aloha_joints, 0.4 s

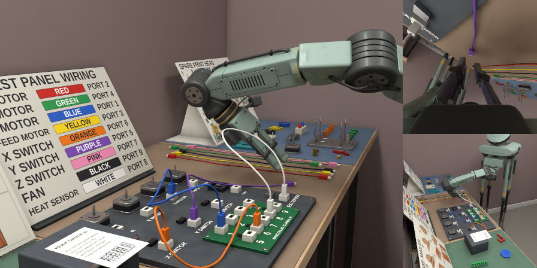R joints -14 115 118 67 -149 -116 -59, 663 -138 915, -71 14 -69, 10 -95 -30, 18. Torso joints 599. Base. Camera 1065 800 1199, -23 -95 -22, -97 23 0
[-0.239, 2.000, 2.063, 1.176, -2.606, -2.016, -1.028, 0.15, 0.599, 0.000, 0.000, 0.000]

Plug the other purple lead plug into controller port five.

[-0.203, 2.004, 2.145, 1.155, -2.648, -2.010, -0.989, 0.15, 0.600, 0.000, 0.000, 0.000]
